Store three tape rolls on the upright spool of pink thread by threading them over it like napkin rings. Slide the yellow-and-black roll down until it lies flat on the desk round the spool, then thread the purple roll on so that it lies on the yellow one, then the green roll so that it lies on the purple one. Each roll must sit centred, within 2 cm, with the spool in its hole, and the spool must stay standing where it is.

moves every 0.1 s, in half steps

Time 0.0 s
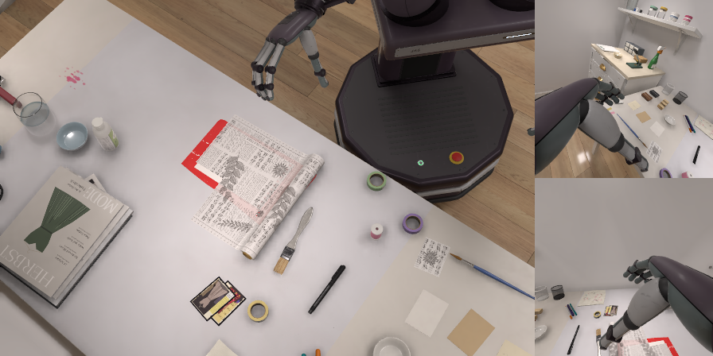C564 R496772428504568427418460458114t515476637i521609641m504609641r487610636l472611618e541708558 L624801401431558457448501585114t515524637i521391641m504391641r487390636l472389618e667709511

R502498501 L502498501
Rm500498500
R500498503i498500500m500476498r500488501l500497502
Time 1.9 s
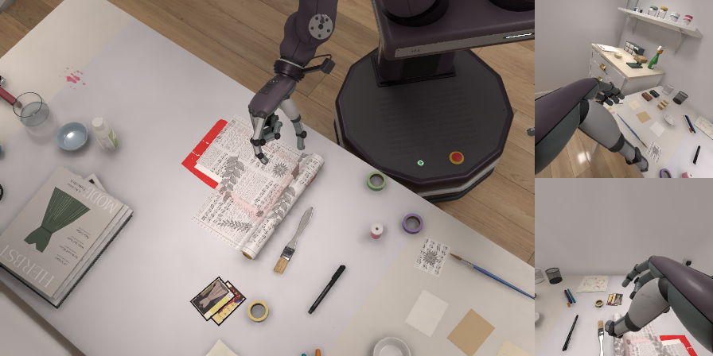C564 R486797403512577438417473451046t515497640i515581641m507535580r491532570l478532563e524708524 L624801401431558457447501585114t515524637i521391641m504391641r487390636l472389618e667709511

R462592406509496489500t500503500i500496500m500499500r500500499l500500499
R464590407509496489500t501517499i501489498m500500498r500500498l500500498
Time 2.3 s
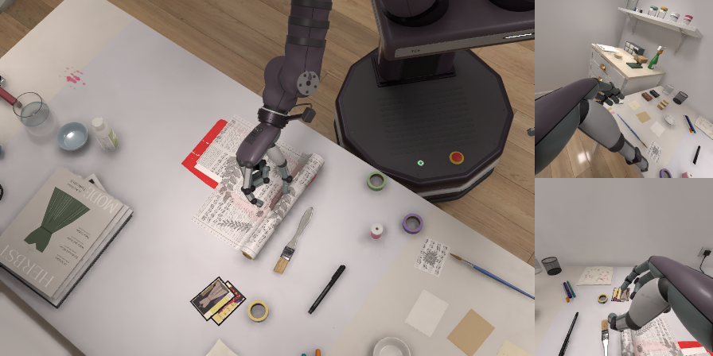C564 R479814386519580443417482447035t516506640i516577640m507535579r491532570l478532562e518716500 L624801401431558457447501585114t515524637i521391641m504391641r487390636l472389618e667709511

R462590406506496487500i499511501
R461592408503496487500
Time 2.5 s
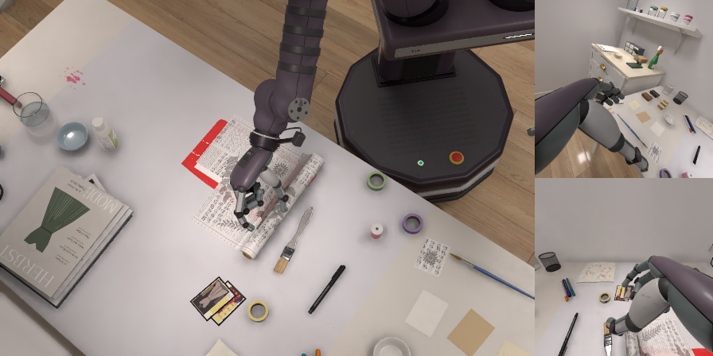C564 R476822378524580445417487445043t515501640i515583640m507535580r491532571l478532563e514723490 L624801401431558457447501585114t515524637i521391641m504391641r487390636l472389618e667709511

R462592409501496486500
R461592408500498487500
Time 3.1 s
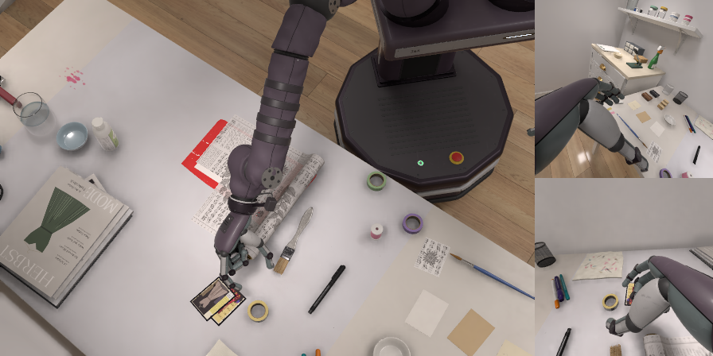C564 R467846354535577447418498442044t515501640i515584640m507535580r491532571l478532563e506752467 L624801401431558457447501585114t515524637i521391641m504391641r487390636l472389618e667709511

R480546454497502490500
R488526473
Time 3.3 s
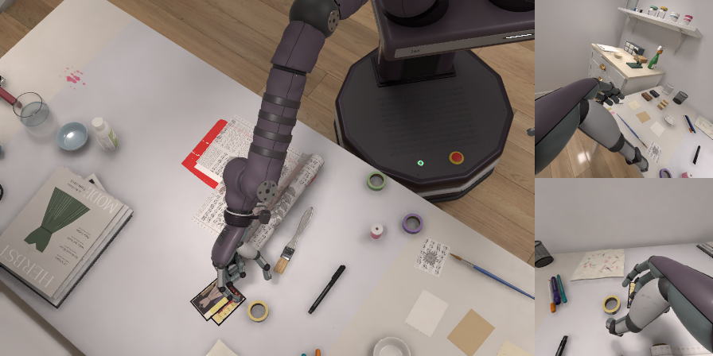C564 R466850350537576447418500443044t515501640i515584640m507535580r491532571l478532563e506760463 L624801401431558457447501585114t515524637i521391641m504391641r487390636l472389618e667709511

R493512487
R497504495
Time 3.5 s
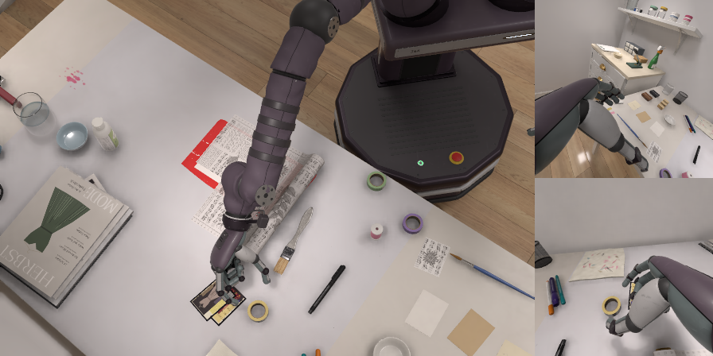C564 R465852349537576446418500443044t515501640i515584640m507535580r491532571l478532563e505763461 L624801401431558457447501585114t515524637i521391641m504391641r487390636l472389618e667709511

hold
R500498500500500500500
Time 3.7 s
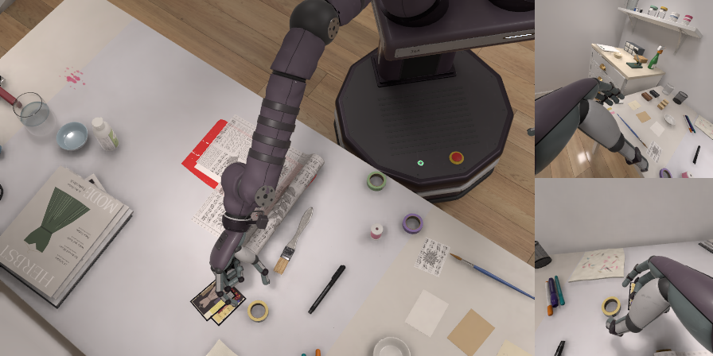C564 R465852349537576446418500443044t515501640i515584640m507535580r491532571l478532563e505764461 L624801401431558457447501585114t515524637i521391641m504391641r487390636l472389618e667709511

hold
R502496501
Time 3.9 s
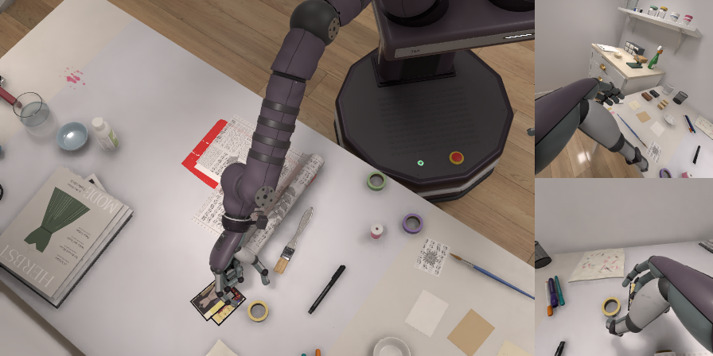C564 R465852349537576446418500443044t515501640i515584640m507535580r491532571l478532563e506764461 L624801401431558457447501585114t515524637i521391641m504391641r487390636l472389618e667709511

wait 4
R503496502
R503494505
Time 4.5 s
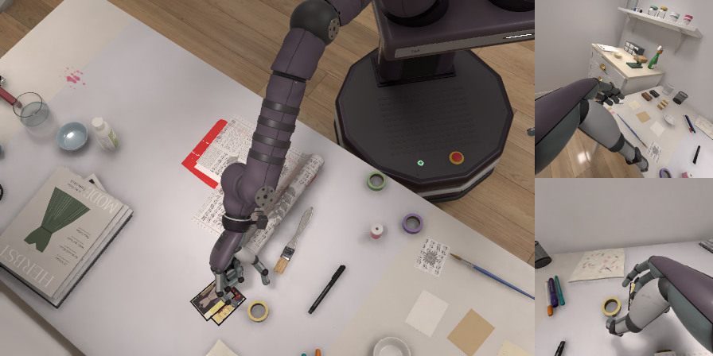C564 R465852349537576446418500443044t515501640i515584640m507535580r491532571l478532563e506764461 L624801401431558457447501585114t515524637i521391641m504391641r487390636l472389618e667709511

hold
hold
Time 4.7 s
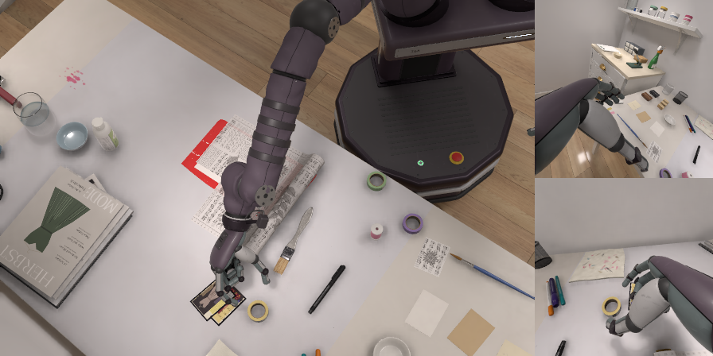C564 R465851349537576446418500443044t515501640i515584640m507535580r491532571l478532563e506763461 L624801401431558457447501585114t515524637i521391641m504391641r487390636l472389618e667709511

hold
hold
R505506491t499503500i500497500m500500499r500501499l500500499
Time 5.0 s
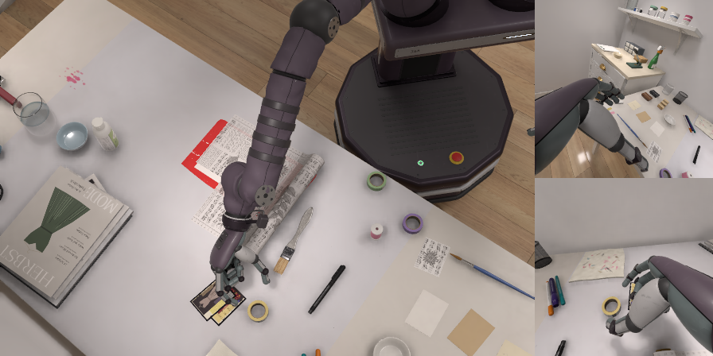C564 R465851349537576446418500443043t515501640i515583640m507535580r491532571l478532563e506763461 L624801401431558457447501585114t515524637i521391641m504391641r487390636l472389618e667709511

R509518482t500504500i501496500m500500497r500501497l500500498
R514530473t500502500i500498500m500500499r501500500l500500499
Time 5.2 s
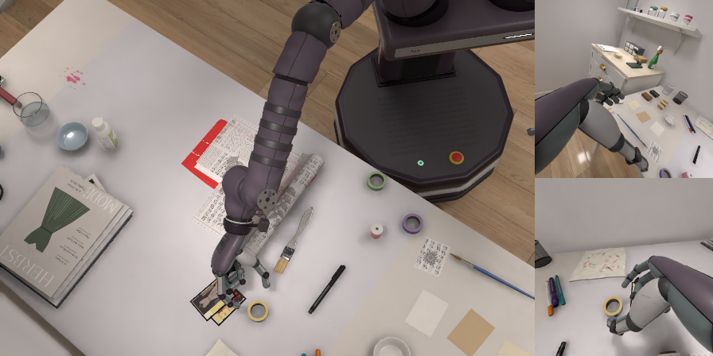C564 R466854347538576446418500443039t515504640i515580640m507535578r491533569l478532561e506765460 L624801401431558457447501585114t515524637i521391641m504391641r487390636l472389618e667709511

R514534470t500502500i500498500m500500499r500500499l500500499
R511534473t500499500i500498500m500500502r500500501l500500501
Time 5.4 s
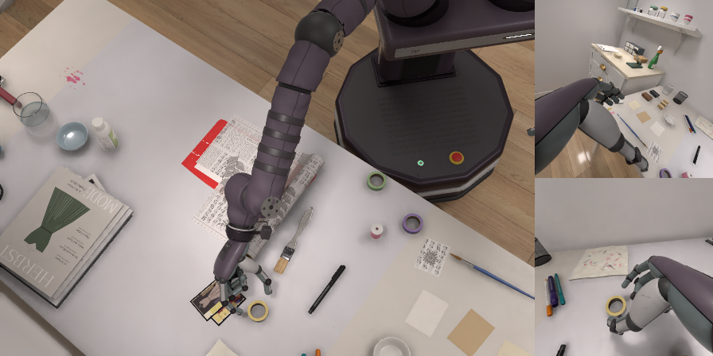C564 R467857344538576446418500443038t515505640i515580640m507535578r491532569l478532561e508769458 L624801401431558457447501585114t515524637i521391641m504391641r487390636l472389618e667709511

R510534477t500501500i500497500m500500499r500500499l500500499
R507532488t500499500i500501500m500500501r500500501l500500501
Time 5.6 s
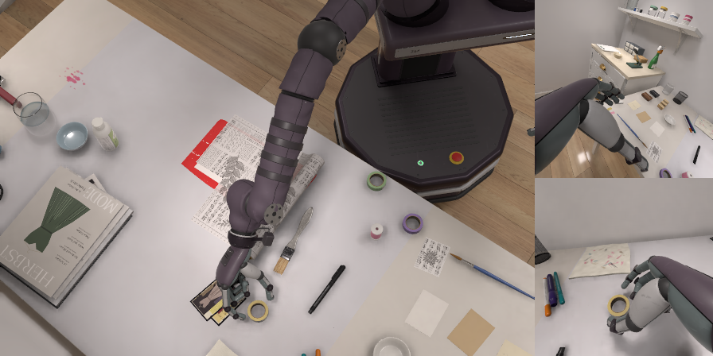C564 R468860342538576447418500443037t515504640i515578640m507535578r491532569l478532561e509774456 L624801401431558457447501585114t515524637i521391641m504391641r487390636l472389618e667709511

R504528495t500504500i500495500m500500501
R500518500
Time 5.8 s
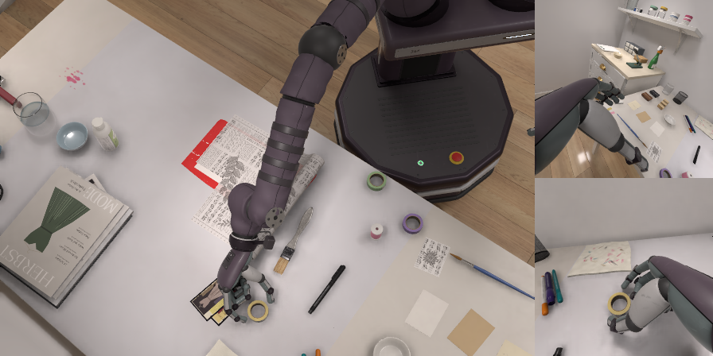C564 R468862342538576446418500443036t515505640i515578640m507535579r491532570l478532562e509776455 L624801401431558457447501585114t515524637i521391641m504391641r487390636l472389618e667709511

R502512501t500504500i500495500
R502504501i500496500
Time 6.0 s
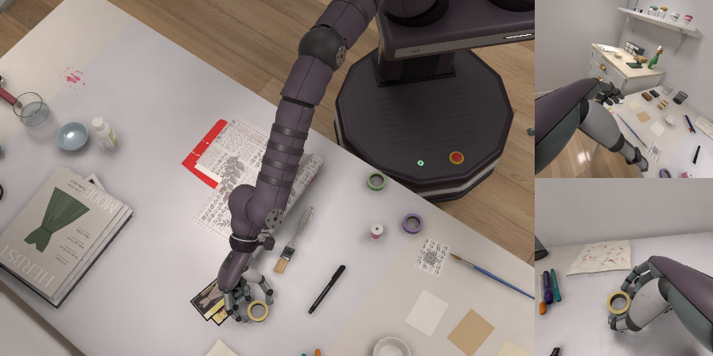C564 R468864342537576446418500443031t515508640i515573640m507535580r491532570l478532562e509778455 L624801401431558457447501585114t515524637i521391641m504391641r487390636l472389618e667709511

R502504501t500502500
Rt500502500
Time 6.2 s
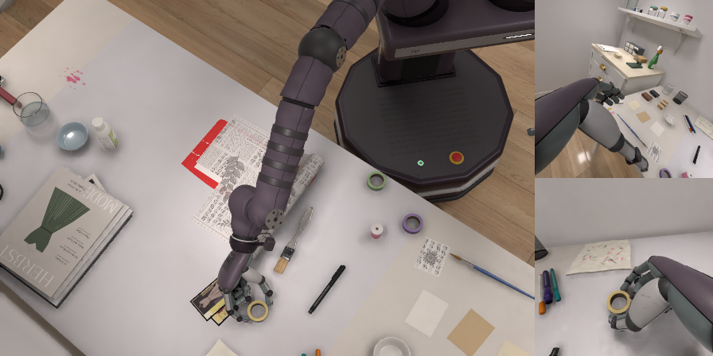C564 R468864342537576446418500443029t515509640i515571640m507535580r491532570l478532562e509778455 L624801401431558457447501585114t515524637i521391641m504391641r487390636l472389618e667709511

Rt500503500
Rt500500499i500499500
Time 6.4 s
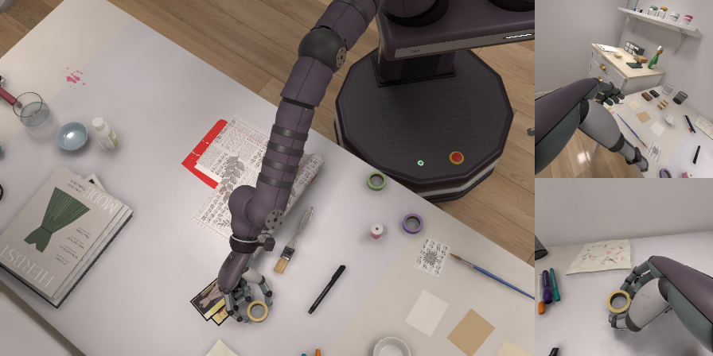C564 R468865342537576446418500443027t515511640i515571641m507535580r491532570l478532562e509779455 L624801401431558457447501585114t515524637i521391641m504391641r487390636l472389618e667709511

Rt500501500i500497500m500500498r500500498l500500498
Rt500501500i500496499m500500496r500500497l500501497
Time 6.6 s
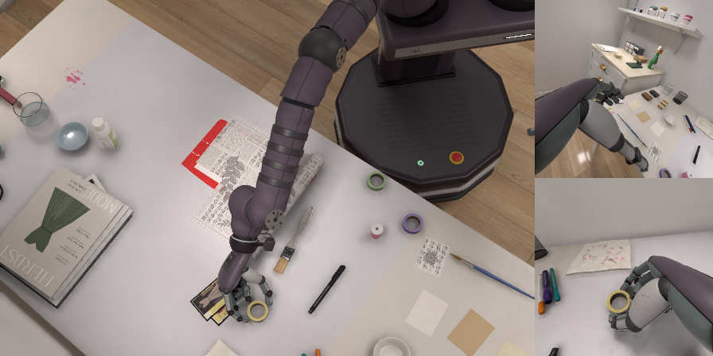C564 R468865342537576446418500443028t515510640i515570641m507535578r491532569l478532561e509779455 L624801401431558457447501585114t515524637i521391641m504391641r487390636l472389618e667709511

R503494502i500498499r500500497
R505478504t500502500i500498500m500500497r500501498l500500498
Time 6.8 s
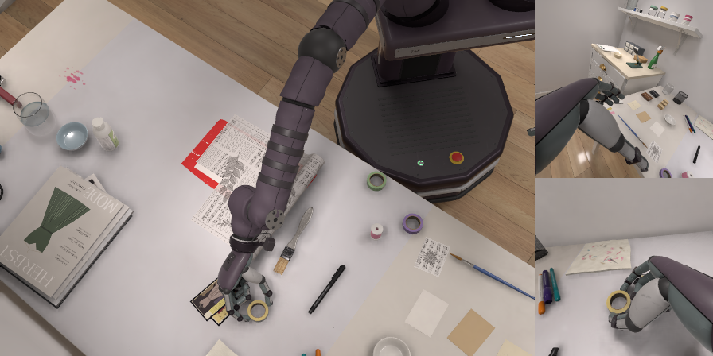C564 R468865342537576446418500443027t515510640i515569640m507535576r491532567l478533560e509779455 L624801401431558457447501585114t515524637i521391641m504391641r487390636l472389618e667709511

R506458505m500500499l500500499
R508428506
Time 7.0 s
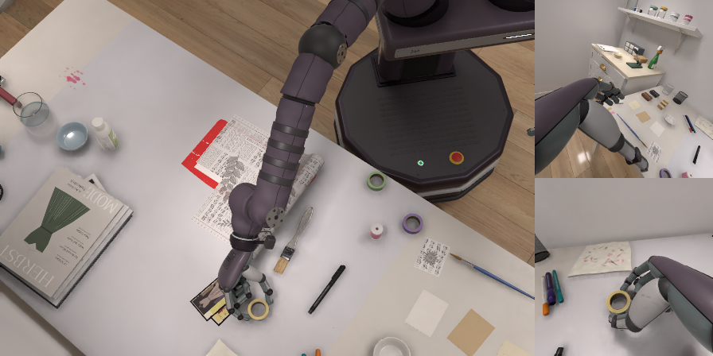C564 R468862342537575446418500443027t515510640i515570641m507535575r491533566l478532559e509776455 L624801401431558457447501585114t515524637i521391641m504391641r487390636l472389618e667709511

R516410512500502500500i500499500l500500501
R540408529500504500500t500501500m500500501r500499501
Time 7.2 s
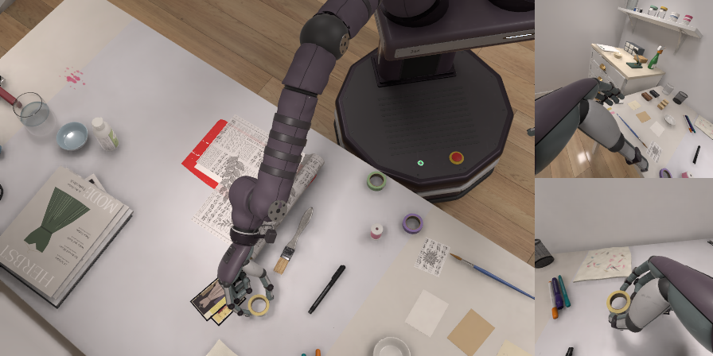C564 R470853343537575446417500444027t515510640i515570641m507535575r491533566l478533559e510769456 L624801401431558457447501585114t515524637i521391641m504391641r487390636l472389618e667709511

R570422547500506500500
R594450565500508500500m500500501
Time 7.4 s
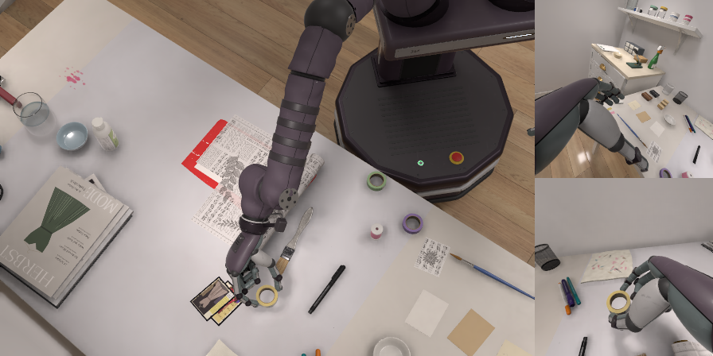C564 R476846347536575445416500445028t515510640i515570641m507535576r491532567l478532560e513758458 L624801401431558457448501585114t515524637i521391641m504391641r487390636l472389618e667709511

R608478573500508500500
R616496579503508500500m500500501l500500501
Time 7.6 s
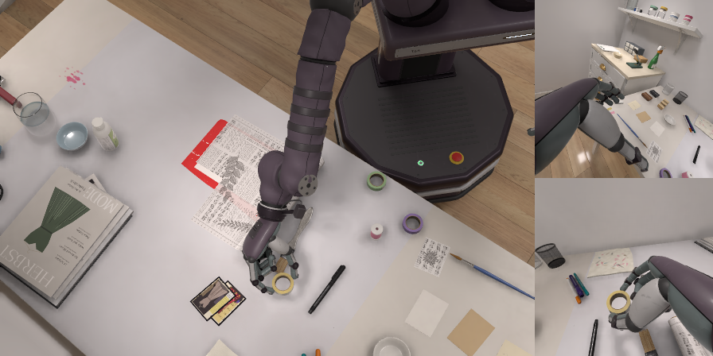C564 R485845353534575443415500448028t515510640i515570641m507535576r491532567l478532560e516748462 L624801401431558457448501585114t515524637i521391641m504391641r487390636l472389618e667709511

R619502579503508500500r500500501
R619504579502510501500e530440529
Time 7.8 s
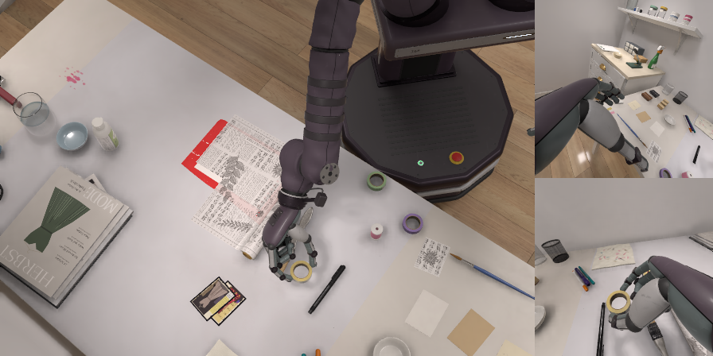C564 R496845360533575443413500450028t515510640i515570641m507535577r491532567l478532560e519741465 L624801401431558457448501585114t515524637i521391641m504391641r487390636l472389618e667709511

R619504579500510500500e526448528
R619506579500508500500
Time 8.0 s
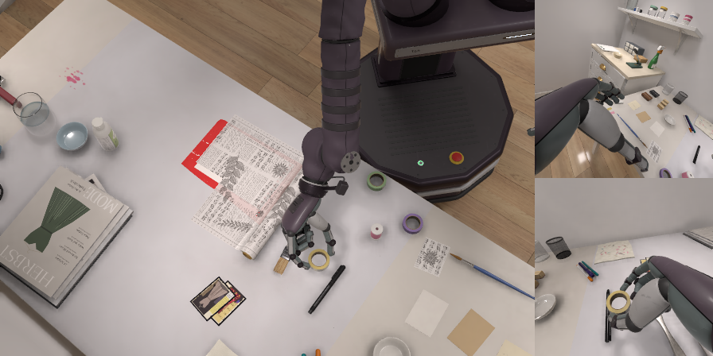C564 R506845367531575442412500453028t515510640i515570641m507535577r491532568l478532561e521736468 L624801401431558457448501585114t515524637i521391641m504391641r487390636l472389618e667709511

R619504579501508498500
R619504579501508498500
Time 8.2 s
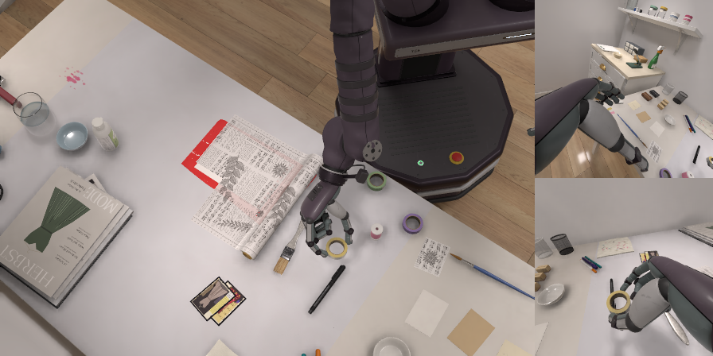C564 R516846373529575441410500455028t515510640i515570641m507535577r491532568l478532561e524733470 L624801401431558457448501585114t515524637i521391641m504391641r487390636l472389618e667709511

R618506576502508501500
R608514570502508501500
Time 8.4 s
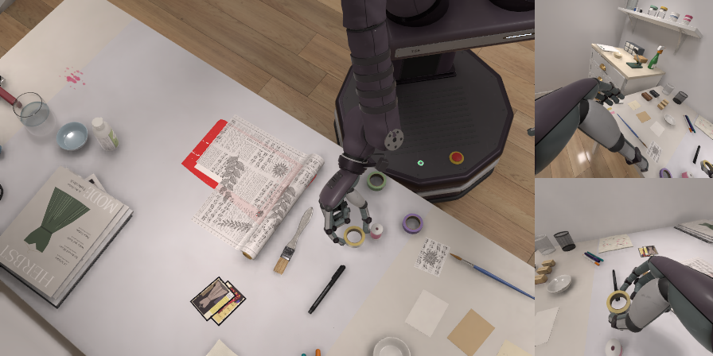C564 R526847380528575440409500458028t515510640i515570641m507535577r491532568l478532561e527730471 L624801401431558457447501585114t515524637i521391641m504391641r487390636l472389618e667709511

R592524560500506500500
R566526545500506500500
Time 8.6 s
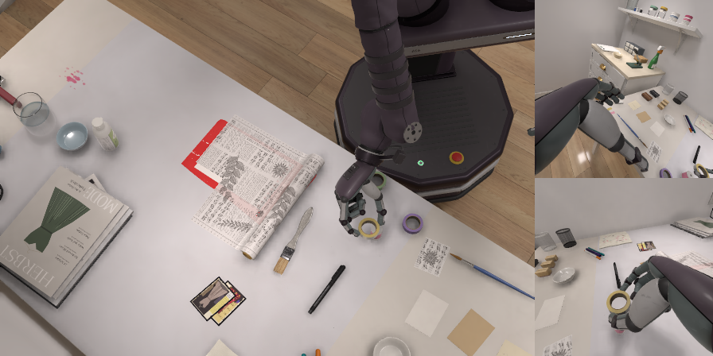C564 R533849385526575440408500460028t515510640i515570641m507535577r491532568l478532561e530729471 L624801401431558457447501585114t515524637i521391641m504391641r487390636l472389618e667709511

R543524529
R526514515
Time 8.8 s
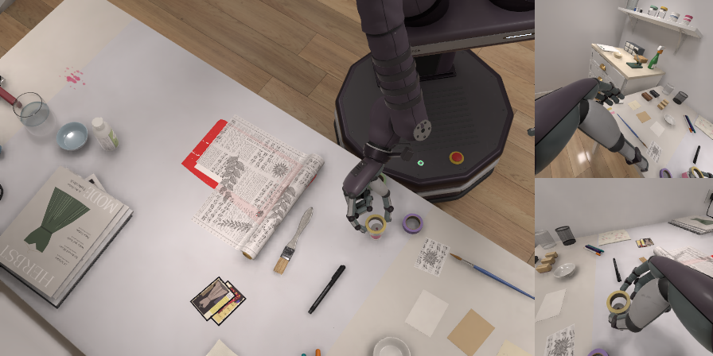C564 R536850387526575439408500461028t515510640i515570641m507535577r491532568l478532561e531730469 L624801401431558457447501585114t515524637i521391641m504391641r487390636l472389618e667709511

R514508508
hold
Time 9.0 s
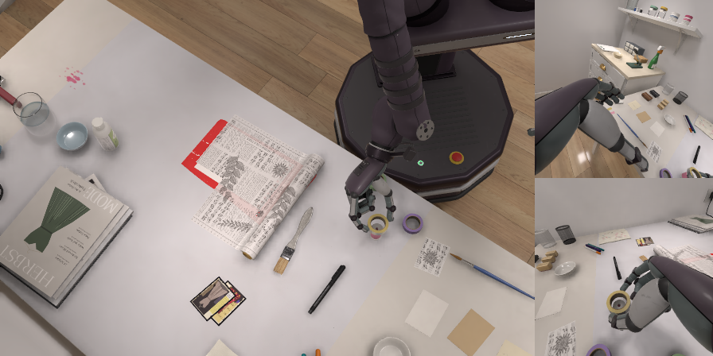C564 R538851387525575439408500461028t515510640i515570641m507535577r491532568l478532561e532731468 L624801401431558457447501585114t515524637i521391641m504391641r487390636l472389618e667709511

hold
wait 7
R500500503
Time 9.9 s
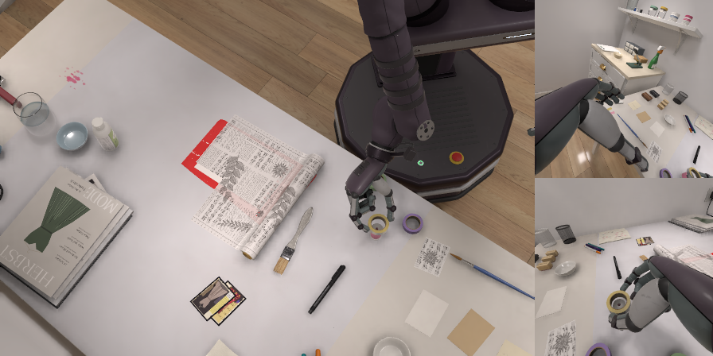C564 R538852388526575440408500461028t515510640i515570641m507535577r491532568l478532561e532731468 L624801401431558457447501585114t515524637i521391641m504391641r487390636l472389618e667709511

hold
hold
